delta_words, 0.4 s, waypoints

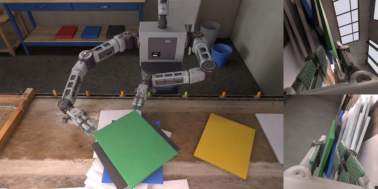R -287 850 634, 73 -2 -68, 2 100 -1, 30. L -36 850 793, -27 -1 -96, -1 -100 1, 30. Camera 1000, -1 69 72, 100 1 0

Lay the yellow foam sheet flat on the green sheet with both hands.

R right 11 up 101 away 3 tipnear 1 tipleft 2 L right 9 up 99 near 2 cw 2 tipright 1
